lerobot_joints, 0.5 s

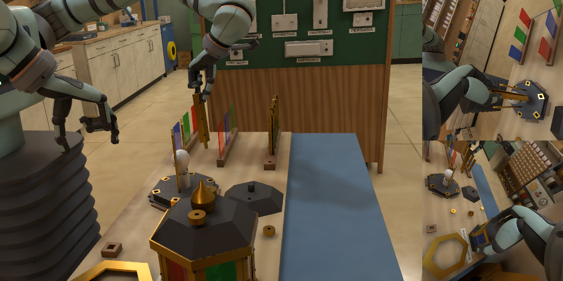R joints 122 97 -121 130 -99 41 -172, 410 -251 289, 0 0 -100, 80 60 0, 40, tips 13 3 104, 13 75 105, 5 37 62. L joints 112 30 -120 60 -79 129 -44, 480 127 256, -10 -18 -98, 88 -48 0, 0, tips 13 -28 104, 14 -45 106, 5 -38 53. Torso joints 299. Base. Camera 731 -760 491, -24 91 -35, 97 22 -8
{"right_j1.pos": 122.1, "right_j2.pos": 96.8, "right_j3.pos": -121.2, "right_j4.pos": 130.2, "right_j5.pos": -99.2, "right_j6.pos": 40.8, "right_j7.pos": -172.3, "right_grip.pos": 50, "right_thumb_x.pos": 12.6, "right_thumb_y.pos": 3.2, "right_thumb_z.pos": 104.3, "right_index_x.pos": 13.0, "right_index_y.pos": 75.3, "right_index_z.pos": 105.3, "right_middle_x.pos": 5.2, "right_middle_y.pos": 36.7, "right_middle_z.pos": 62.0, "left_j1.pos": 111.9, "left_j2.pos": 30.2, "left_j3.pos": -120.4, "left_j4.pos": 60.0, "left_j5.pos": -78.8, "left_j6.pos": 128.7, "left_j7.pos": -44.1, "left_grip.pos": 1, "left_thumb_x.pos": 12.8, "left_thumb_y.pos": -28.3, "left_thumb_z.pos": 104.3, "left_index_x.pos": 13.7, "left_index_y.pos": -44.6, "left_index_z.pos": 105.8, "left_middle_x.pos": 5.2, "left_middle_y.pos": -38.2, "left_middle_z.pos": 52.8, "t1.pos": 298.7, "forward.pos": 0.0, "left.pos": 0.0, "turn_left.pos": 0.0}

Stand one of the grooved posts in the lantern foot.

{"right_j1.pos": 122.1, "right_j2.pos": 96.8, "right_j3.pos": -121.2, "right_j4.pos": 130.2, "right_j5.pos": -99.2, "right_j6.pos": 40.8, "right_j7.pos": -172.3, "right_grip.pos": 50, "right_thumb_x.pos": 12.5, "right_thumb_y.pos": 3.1, "right_thumb_z.pos": 105.0, "right_index_x.pos": 13.0, "right_index_y.pos": 75.1, "right_index_z.pos": 105.3, "right_middle_x.pos": 5.2, "right_middle_y.pos": 36.7, "right_middle_z.pos": 62.1, "left_j1.pos": 107.2, "left_j2.pos": 30.6, "left_j3.pos": -112.9, "left_j4.pos": 58.8, "left_j5.pos": -68.7, "left_j6.pos": 120.0, "left_j7.pos": -17.7, "left_grip.pos": 0, "left_thumb_x.pos": 13.7, "left_thumb_y.pos": -37.9, "left_thumb_z.pos": 101.4, "left_index_x.pos": 15.6, "left_index_y.pos": -34.4, "left_index_z.pos": 101.7, "left_middle_x.pos": 5.2, "left_middle_y.pos": -37.8, "left_middle_z.pos": 52.8, "t1.pos": 298.7, "forward.pos": 0.0, "left.pos": 0.0, "turn_left.pos": 0.0}
